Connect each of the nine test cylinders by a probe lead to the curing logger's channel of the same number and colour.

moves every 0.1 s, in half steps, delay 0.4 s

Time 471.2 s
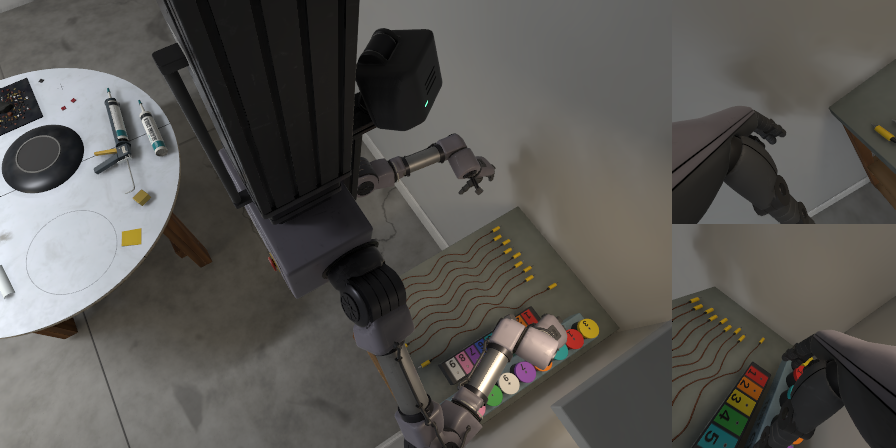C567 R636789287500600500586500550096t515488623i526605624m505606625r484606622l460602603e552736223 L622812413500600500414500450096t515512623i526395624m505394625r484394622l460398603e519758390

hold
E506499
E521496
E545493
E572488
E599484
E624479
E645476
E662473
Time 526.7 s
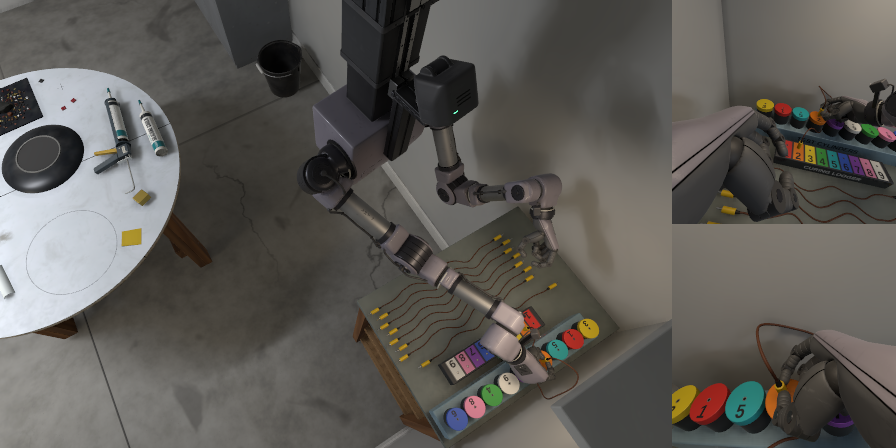C567 R652811270567567530533509406000t515536609i522557610m505545562r488543556l472540551e556777339 L643791338451570449421488560009t516471609i522437609m505457574r489460566l473462559e603815411

R494528508
R494530508
hold
R497522508
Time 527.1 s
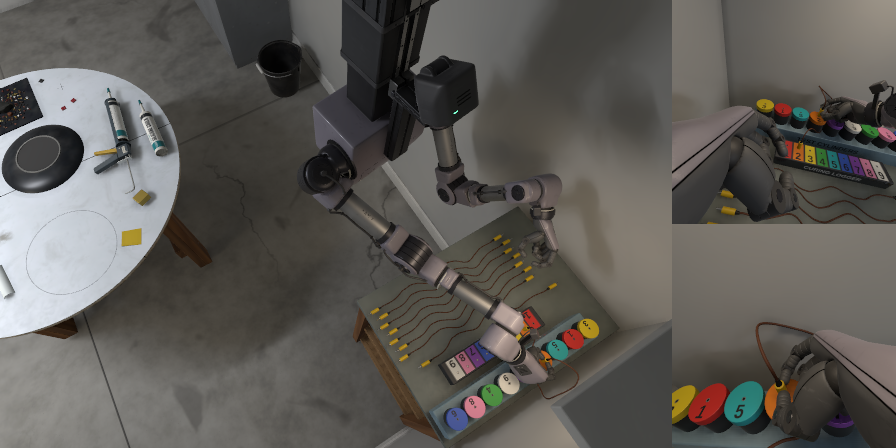C567 R652811270567567530533509406000t516536609i522557610m505545562r488543556l472540551e556778339 L643791338451570449421488560009t516471609i522437609m505457574r489460566l473462559e603815411

R498520506
R498518506
hold
hold
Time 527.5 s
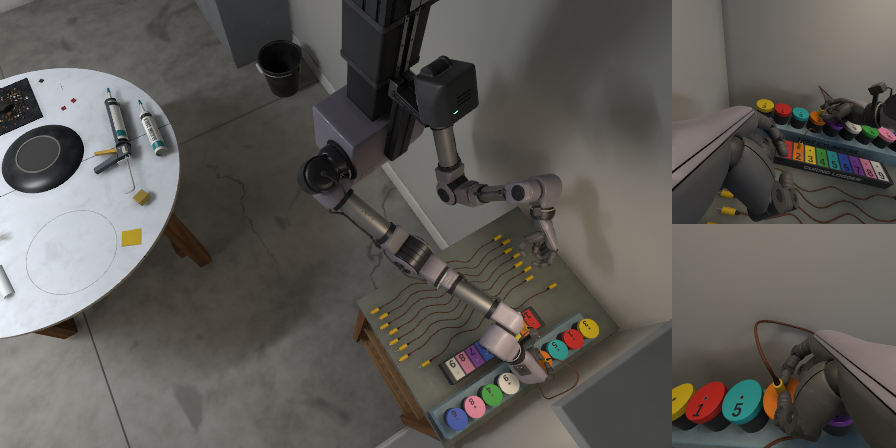C567 R652812270567568530533509406000t514536609i522556610m505545562r488543556l472540550e556778339 L643791338451570449421488560009t516471609i522437609m505457574r489460566l473462559e603815411

R499512504t503515492i499486492
R500506503t500501500i500499500
R500502500t500499500i500501500
R500498500
R502490501503500502500t500498500i500502500
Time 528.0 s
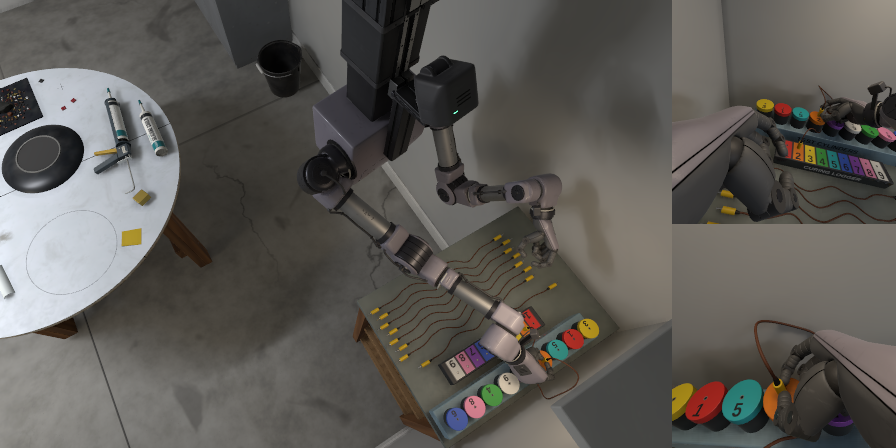C567 R652812270566568530533510406000t514536609i522556610m505545562r488543556l472540550e556777339 L643791338451570449421488560009t516471609i522437609m505457574r489460566l473462559e603815411

R503480502505500504500t500498500i500502500
R504472501505500504500t500496500i500504500
R504476501503500505500
R502486501502500504500m500499504r500499503l500499503
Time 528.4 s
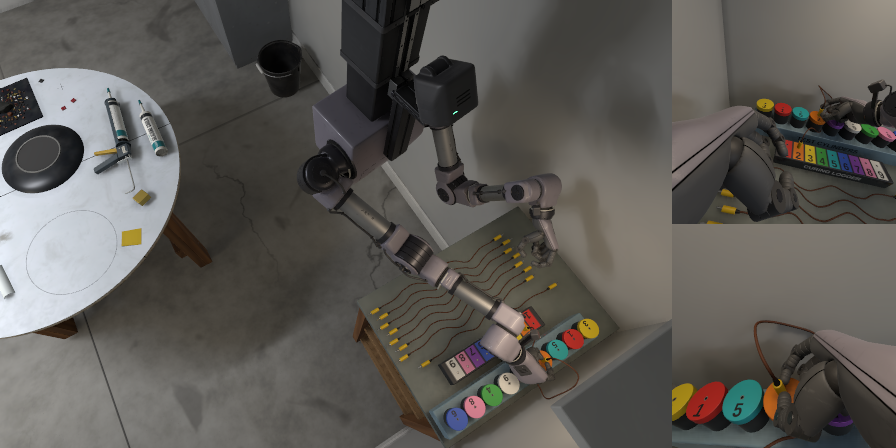C567 R652812270566569531533511406001t514535609i522558610m505545562r488543556l472540551e556775338 L643791338451570449421488560009t516471609i522437609m505457574r489460566l473462559e603815411

Rt501499500m500498507r500499505l501498505
Rm500499509r500499505l501497506
Rr500499505l500499505
Rm500500505r500499505l500500504
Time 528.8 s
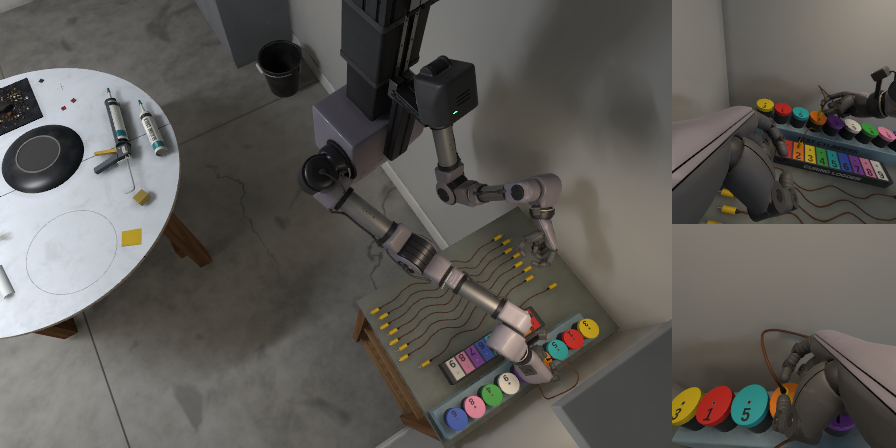C567 R653807270564570533532515407006t514531609i522561610m505544564r488543557l472539552e558771337 L643791338451570449421488560009t516471609i522437609m505457574r489460566l473462559e603815411

Rm500500503r500499504
Rt501504500i500496500r500499503l500500502
Rt501505500i500494500
hold
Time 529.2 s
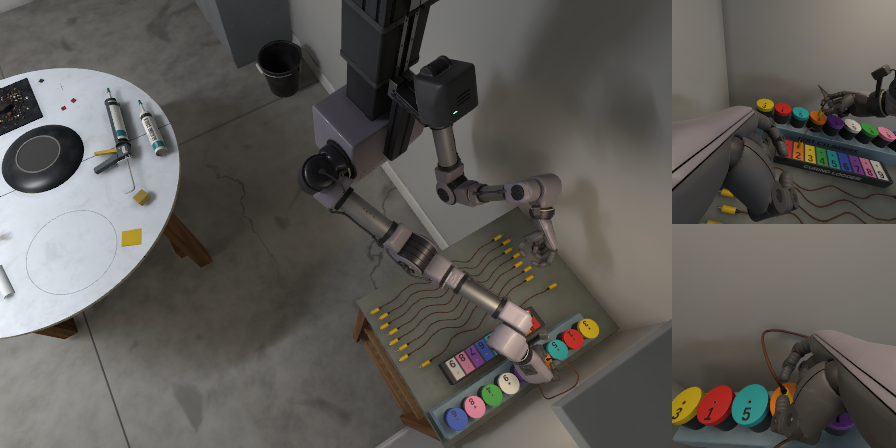C567 R653807270564570533532515407006t515531609i522562610m505543572r489541563l473538558e558771337 L643791338451570449421488560009t516471609i522437609m505457574r489460566l473462559e603815411

Rt500504499i499494499
Ri500494499
Rt500503500
Rt500501499
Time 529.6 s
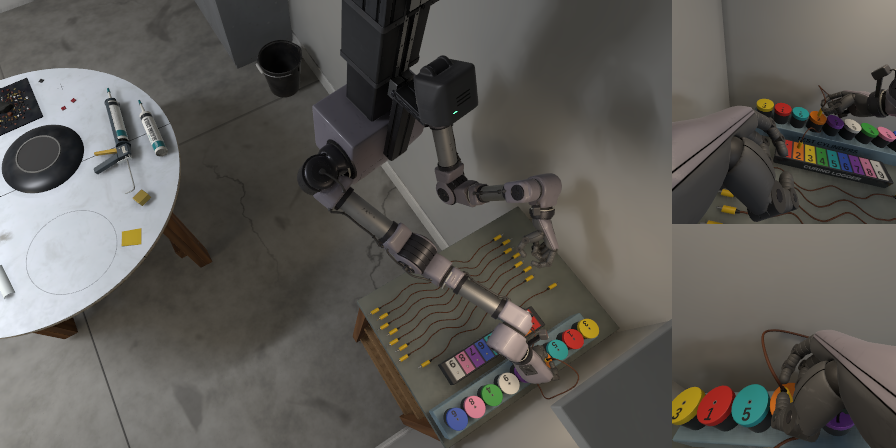C567 R653807270564570533532515407000t516535609i522557610m505543574r489540566l473538560e558771337 L643791338451570449421488560009t516471609i522437609m505457574r489460566l473462559e603815411

Rt501509495i499491494m500500498r500500498l500500498
Rt502515492i499485490m500500497r500500497
Rt503517491i499484488m500500497l500500497
Rm500500497r500500497
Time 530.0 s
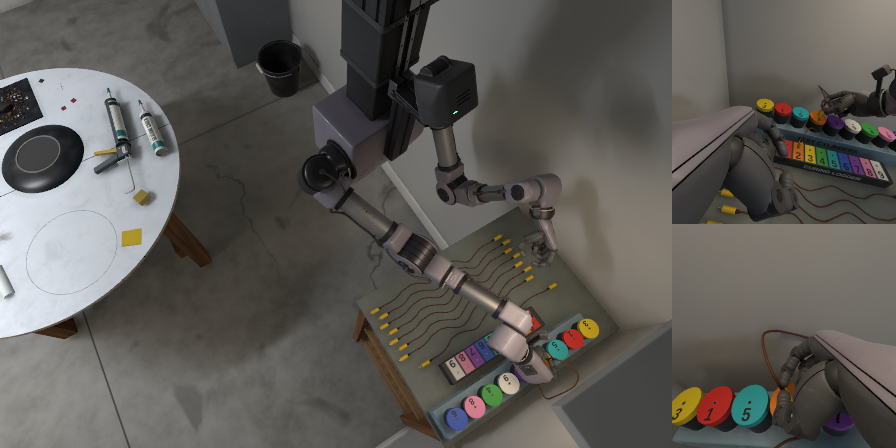C567 R653807270564570533532515407000t515536609i521553610m505543574r489540566l473538560e558771337 L643791338451570449421488560009t516471609i522437609m505457574r489460566l473462559e603815411

R500502500i499484488m500500497r500500497l500500498
R500506500m500500497l500500498
R497512500m500500497r500500497l500500498
R496520502
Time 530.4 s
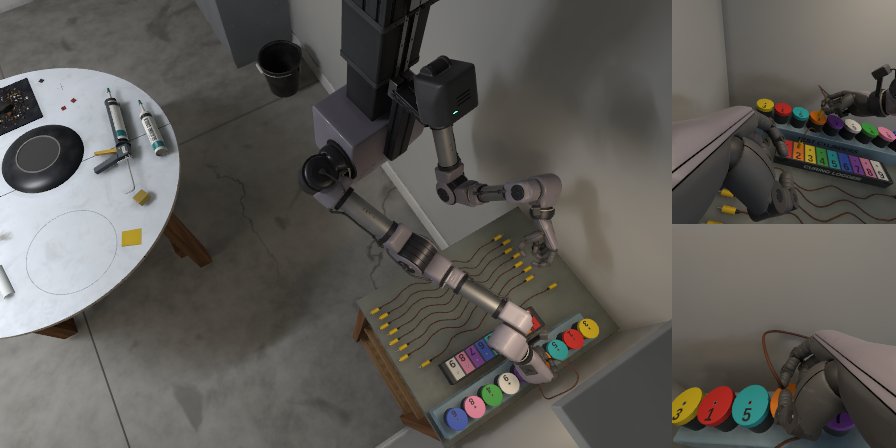C567 R653807270564570533532515407000t514538608i521552610m505543571r489540563l473538557e558771337 L643791338451570449421488560009t516471609i522437609m505457574r489460566l473462559e603815411

R493528505m500500497r500501497l500501498
R494538508
R493546509m500500497r500501498l500501498
R491548511
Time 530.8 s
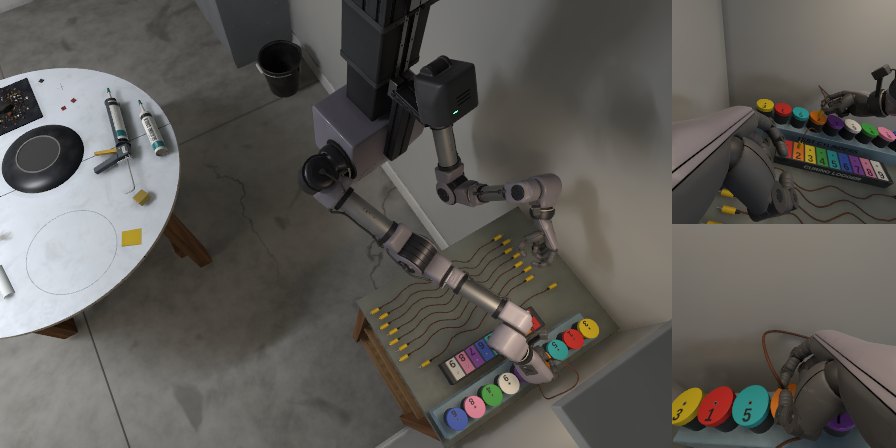C567 R653807270564569533532514406000t514538607i521552610m505543567r489540559l473538555e557771337 L643791338451570449421488560009t516471609i522437609m505457574r489460566l473462559e603815411

R490546510
R490548513t503516494i499484489m500501499r500501499l500501498
L496502505
R491542511
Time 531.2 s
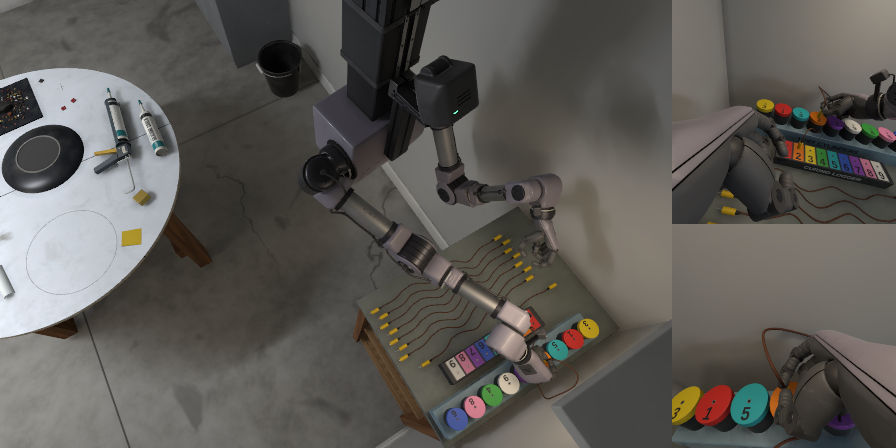C567 R653808270565569532532513406000t515538606i521552609m505543564r488542557l473539553e557774338 L643791338451570449421488560009t516471609i522437609m505457574r489460566l473462559e603815411

R495536509
R498526506
R499512504
R500506503
